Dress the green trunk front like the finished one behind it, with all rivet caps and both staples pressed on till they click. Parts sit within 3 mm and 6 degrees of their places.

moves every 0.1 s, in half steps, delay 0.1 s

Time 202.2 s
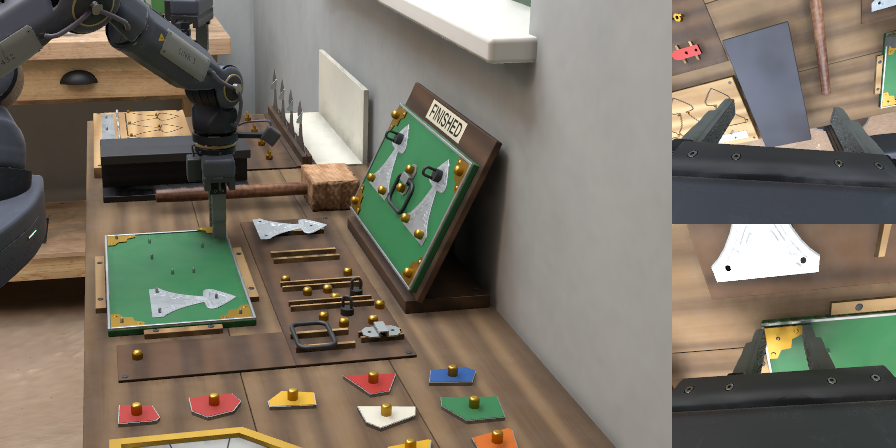C519 R452641659500600500520500402041e414539604 L437589722500600500487500401110e368501698

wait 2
R497498498500500500540
R497498498500500500540
R498498499500500500540
R499498497500500500540
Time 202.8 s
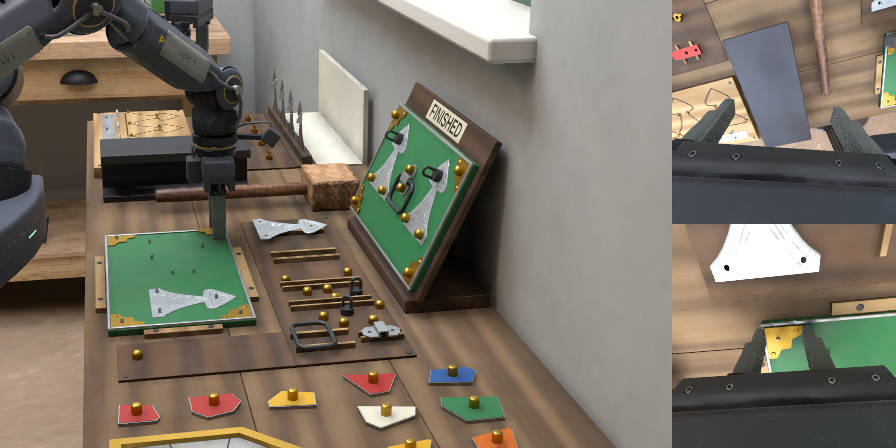C519 R452641659500600500520500402055e414539605 L437589722500600500487500401110e368501698

hold
hold
R498498499
hold
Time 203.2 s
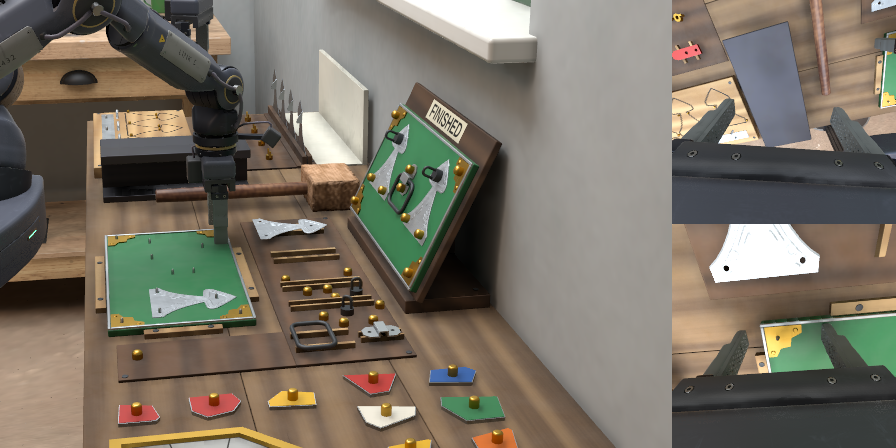C519 R452641659500600500520500402088e414539604 L437589722500600500487500401110e368501698

R498486499e501498494
R498466499e496486488
R505448480e496474476
R518446450e498466457
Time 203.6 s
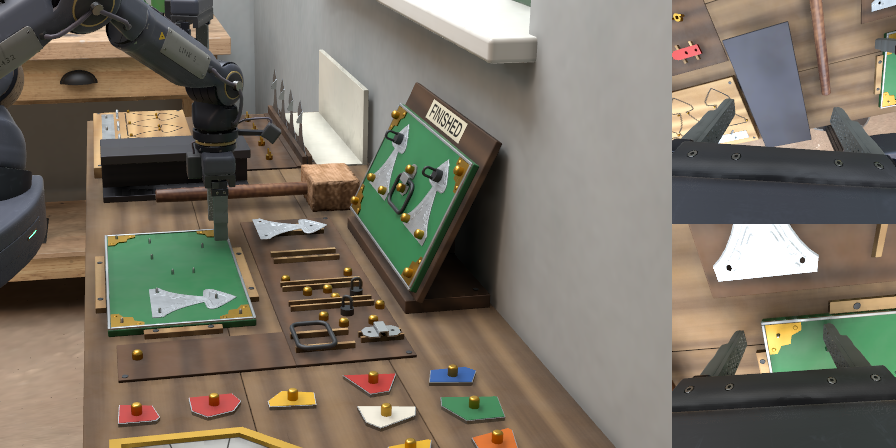C519 R452635658500600500520500402088e414537602 L437589722500600500487500401110e368501698

R531458421e507468439
R537478403
R538494399
R543500395
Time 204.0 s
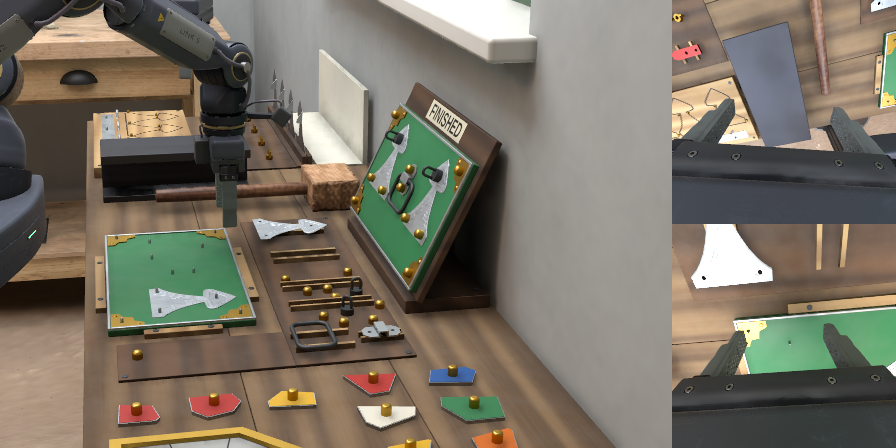C519 R458630642500600500520500402088e415531589 L437589722500600500487500401110e368501698

R542500397
R540498396
R540498396
R542498397
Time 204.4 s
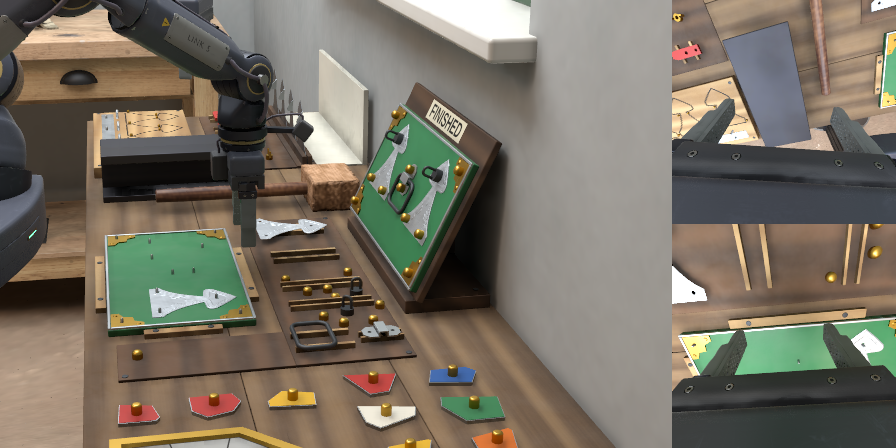C519 R467630621500600500520500402088e417530576 L437589722500600500487500401110e368501698

R543498395
R540498398
R540498398
R539500397
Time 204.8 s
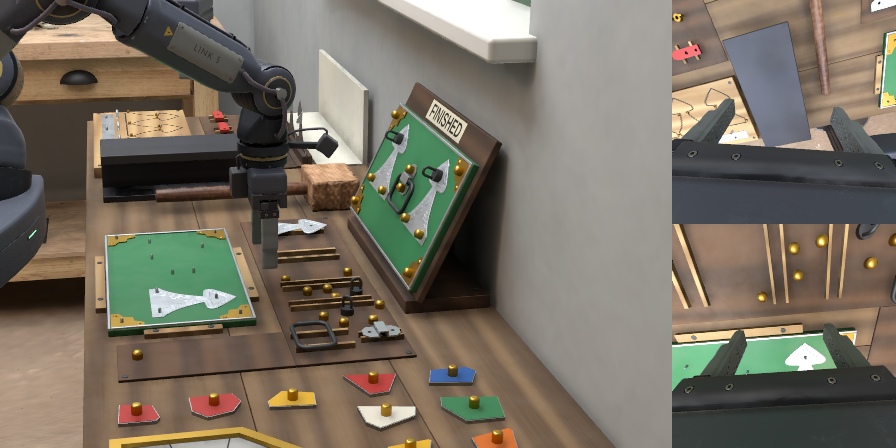C519 R476630600500600500520500402088e418531564 L437589722500600500487500401110e368501698

R542498397
R542498397
R542500397
R538502402
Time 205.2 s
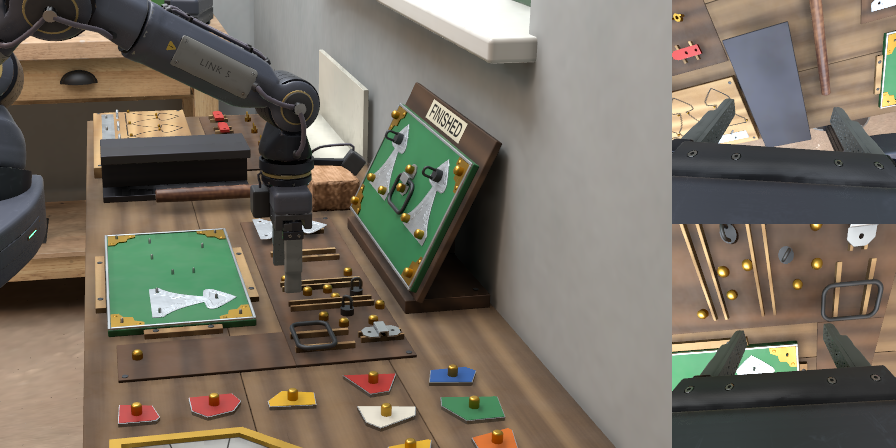C519 R484630579500600500520500402088e419535554 L437589722500600500487500401110e368501698

R532506416
R521512442
R511512467e506522483
hold
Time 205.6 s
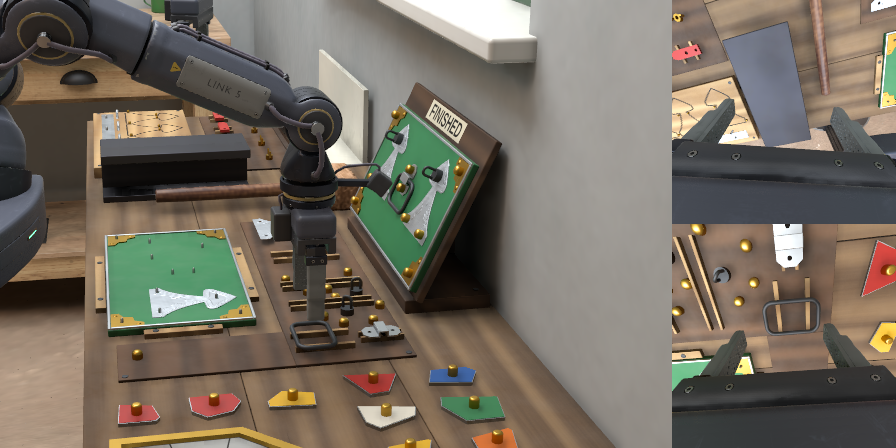C519 R490632564499600500520500402088e421540549 L437589722500600500487500401110e368501698

R499500497
hold
hold
hold
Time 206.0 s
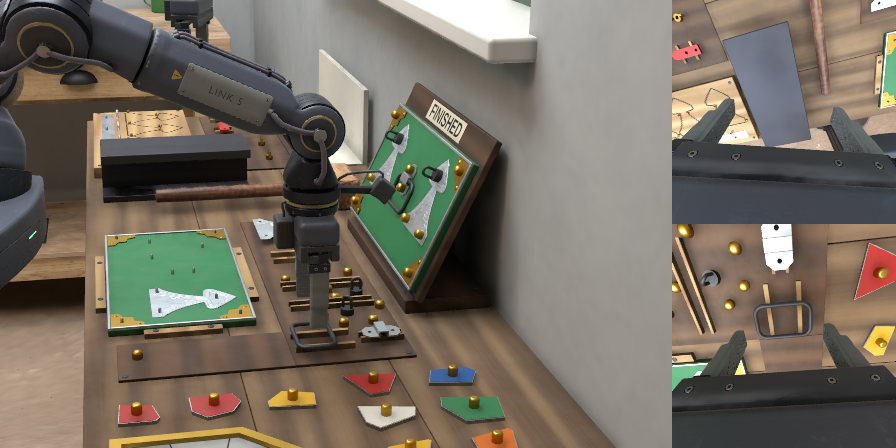C519 R491632563500600500520500402088e421541548 L437589722500600500487500401110e368501698

R500510500
R502520501
R501530498501500498500
R501534498
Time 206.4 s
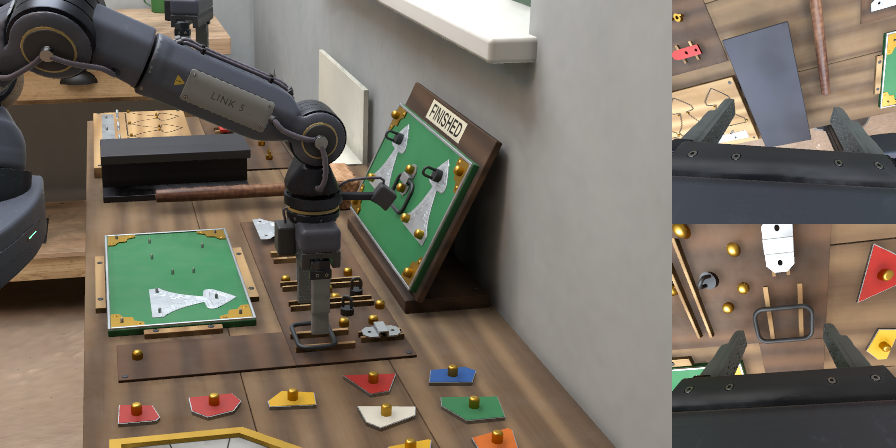C519 R491637563500600500520500402088e422543548 L437589722500600500487500401110e368501698

R498530499
R498520499
R498510499
hold
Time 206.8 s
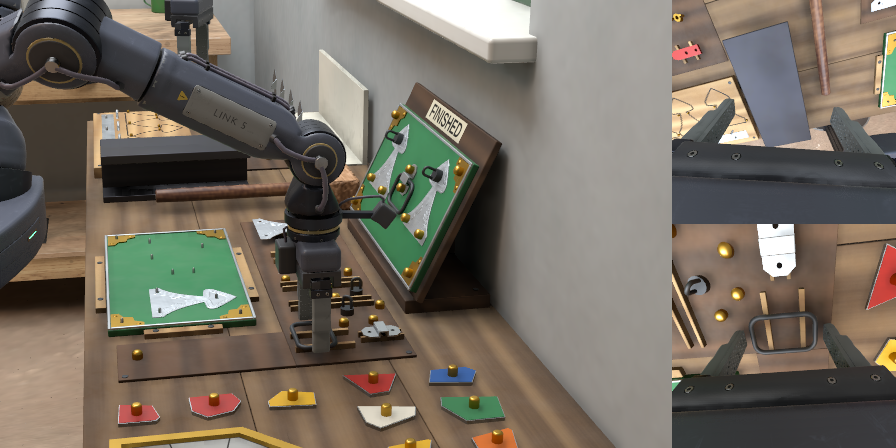C519 R491641563500600500520500402088e423545548 L437589722500600500487500401110e368501698

hold
hold
R498498499500500500485
hold
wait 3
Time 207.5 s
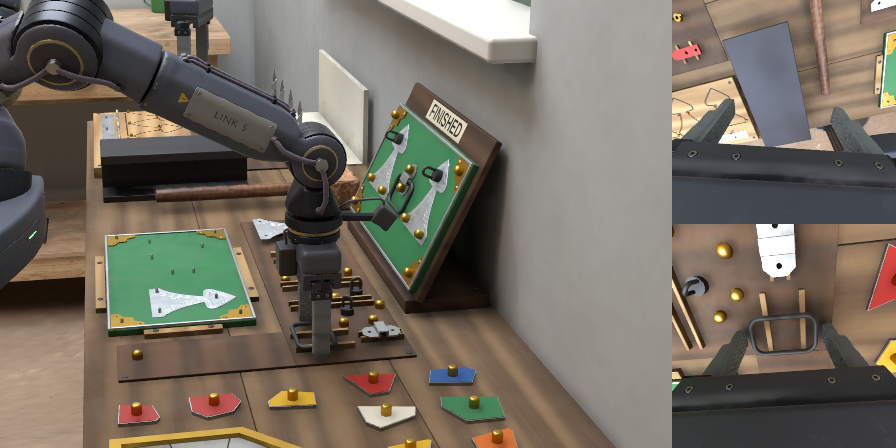C519 R491641563500600500520500402076e423545548 L437589722500600500487500401110e368501698

R497498501500500500495
hold
hold
R498488499
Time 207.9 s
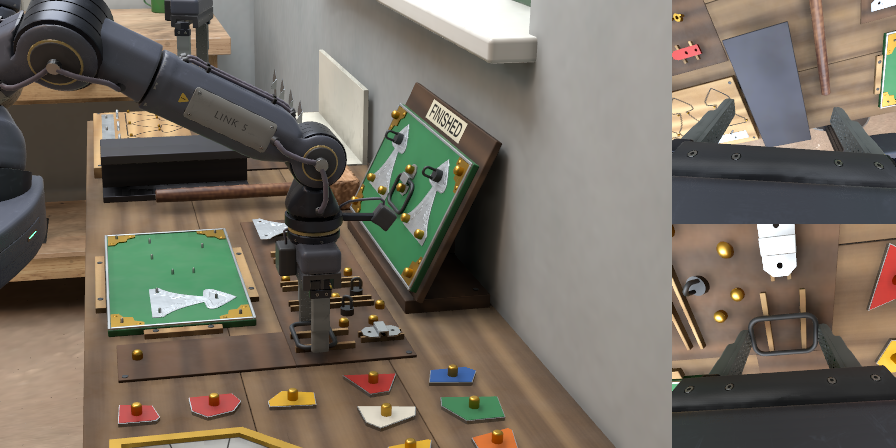C519 R491641563500600500520500402075e423545548 L437589722500600500487500401110e368501698

R498468499
R484452511
R461448533
R441462555
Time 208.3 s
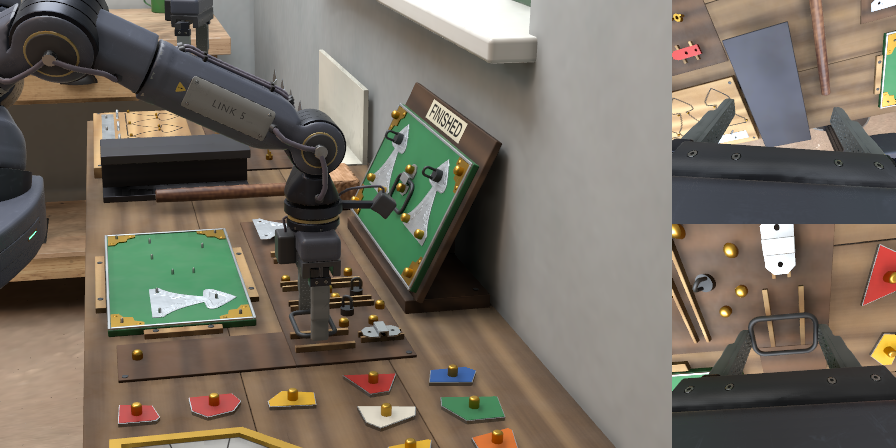C519 R489634565500600500520500402075e420538549 L437589722500600500487500401110e368501698

R429480567
R424494571
R421498573500498500500
R422498572
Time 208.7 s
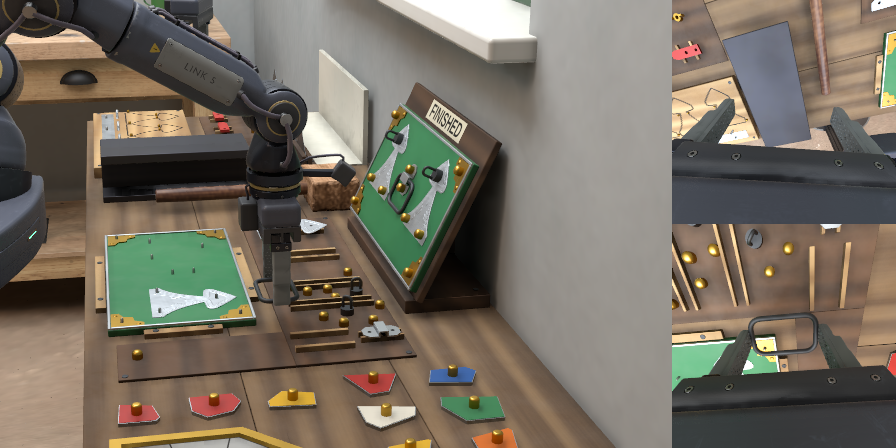C519 R475631579500600500520500402075e414528554 L437589722500600500487500401110e368501698

R423498573
R423498573
R422498575
R422498572
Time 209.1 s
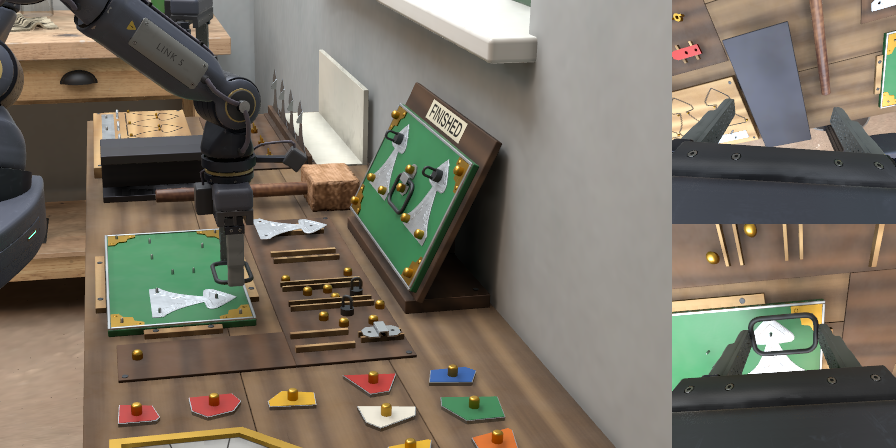C519 R460631594501600500521500402075e409521561 L437589722500600500487500401110e368501698

R421500573e485480536
R422502572
R425508569
R438518556
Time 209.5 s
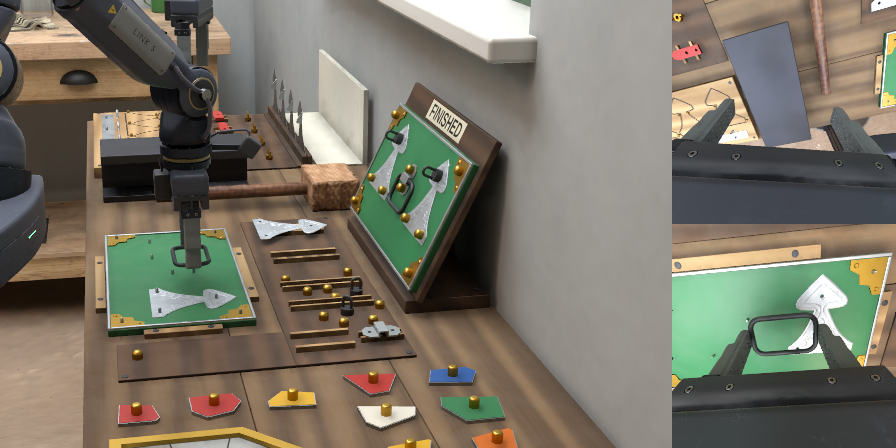C519 R444631610501600500521500402075e406517570 L437589722500600500487500401110e368501698

R463528534
R482528515
R493514503
hold
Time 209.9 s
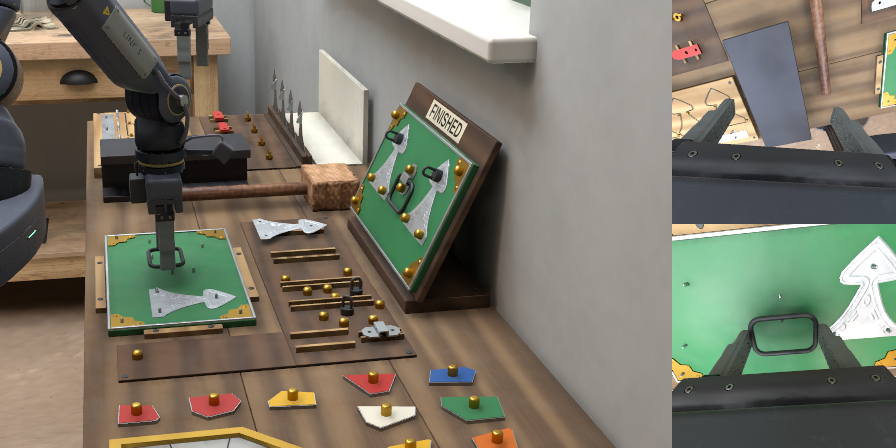C519 R438636616500600500521500402075e407519575 L437589722500600500487500401110e368501698

R498498499
hold
R498502499
R501508498500502500500
R501514498
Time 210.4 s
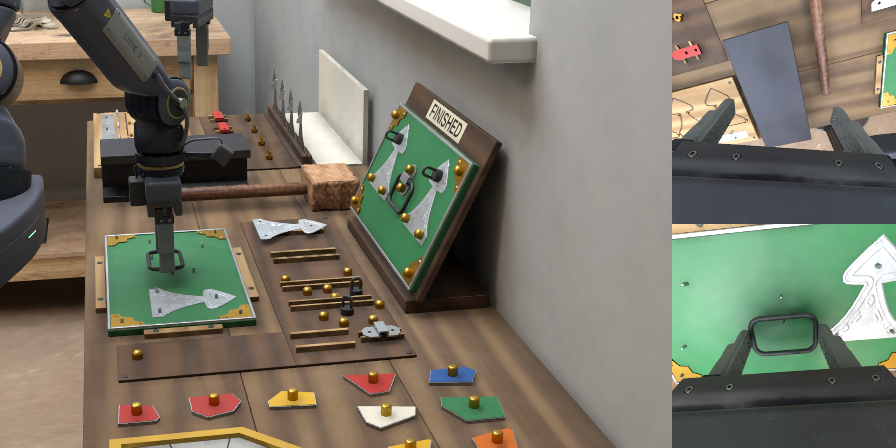C519 R438637617500600500521500402075e408519575 L437589722500600500487500401110e368501698

R501514498500502500500
R500512500
R500510500
R498510499
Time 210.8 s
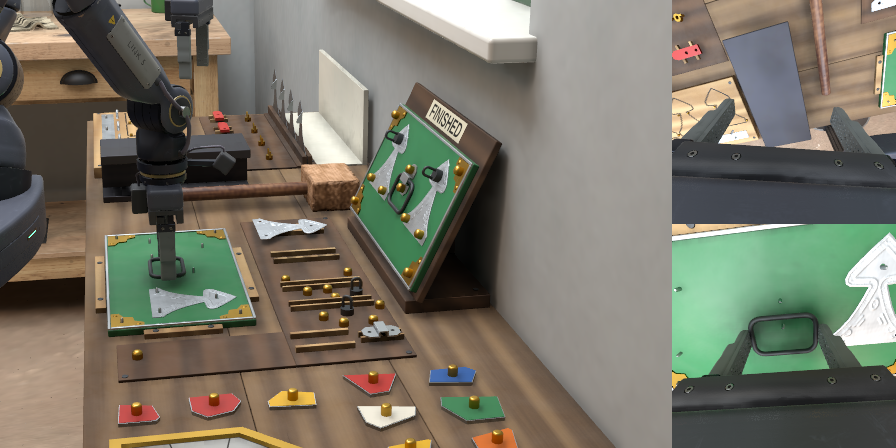C519 R438640617500600500519500402075e409521577 L437589722500600500487500401110e368501698

R498508499
hold
hold
hold
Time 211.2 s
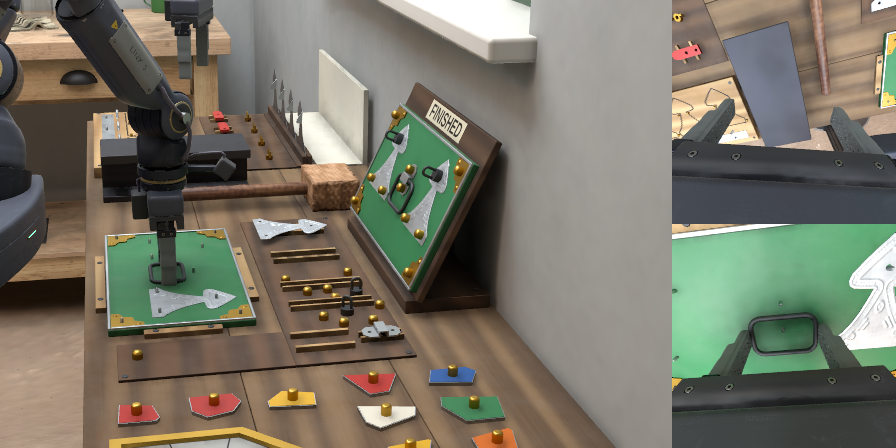C519 R438641617500600500520500402075e410521577 L437589722500600500487500401110e368501698

R498500499500500500510
R498500499500500500509
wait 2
R498490499
R498478499
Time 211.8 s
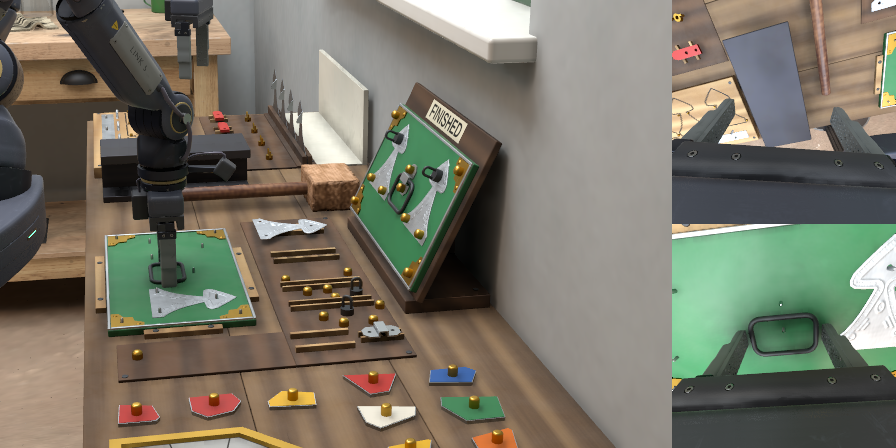C519 R438641617500600500519500402084e410521577 L437589722500600500487500401110e368501698

R498474499
hold
hold
hold
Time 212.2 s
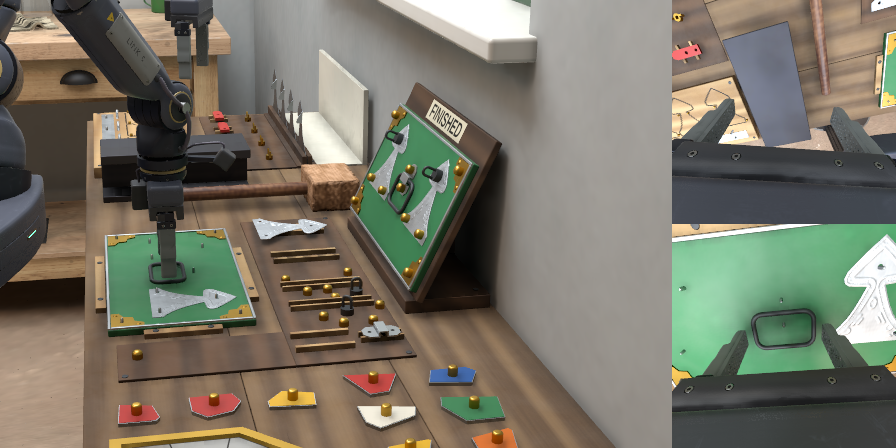C519 R438638617500600500520500402084e408520576 L437589722500600500487500401110e368501698

R501478503500500500466
R507460511
R526456539
R543468564
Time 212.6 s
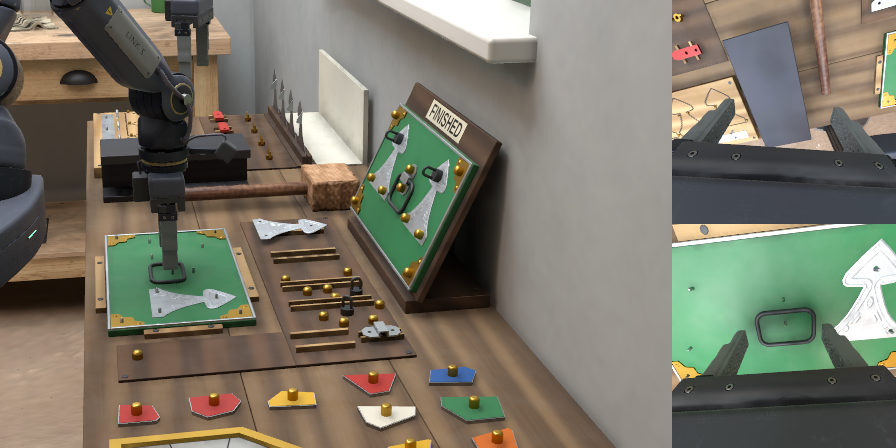C519 R439633619500600500520500402080e407518576 L437589722500600500487500401110e368501698

R555482583
R558494586
R558498589
R559498592
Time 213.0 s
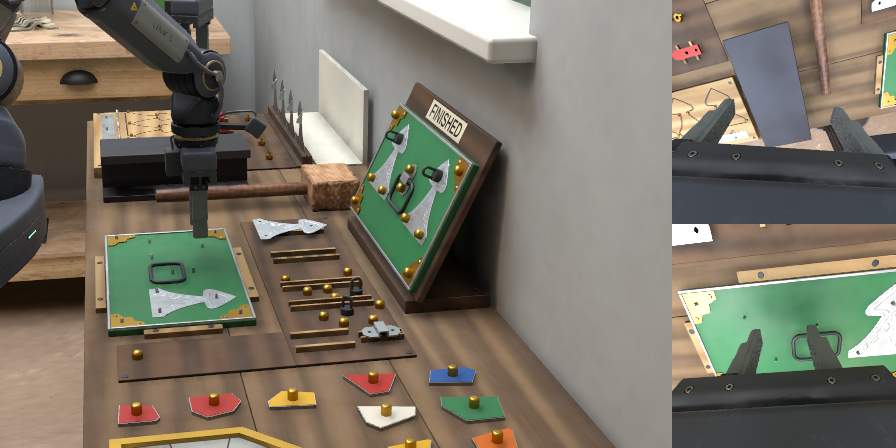C519 R451630635499600499520500402050e412527587 L437589723500600500487500401110e368501698

R558500589
R558500586501498498500
R560500586
R557502584
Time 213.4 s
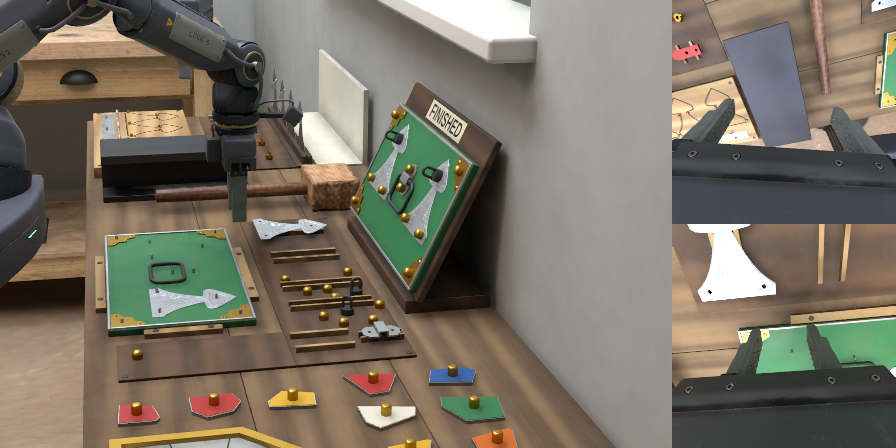C519 R464630654499600499520499402050e417542602 L437589722500600500487500401110e368501698

R543510564
R526514539
R512510514
hold
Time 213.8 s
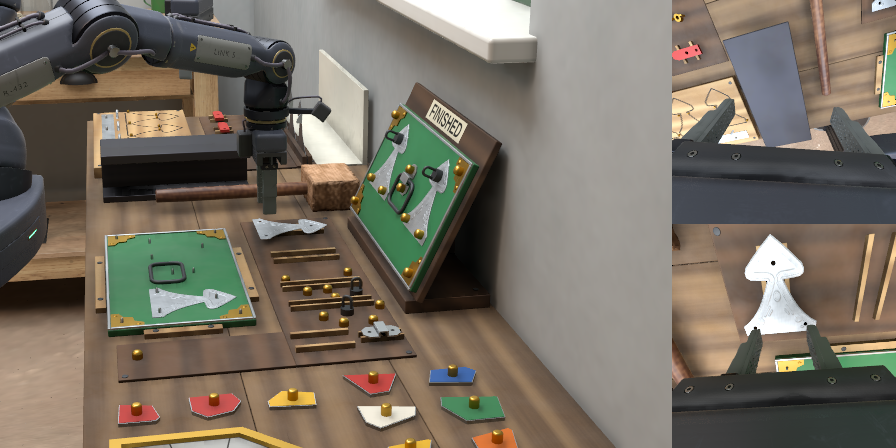C519 R472632665499600499521499402050e418555612 L437589723500600500487500401110e368501698

hold
hold
hold
B501500500
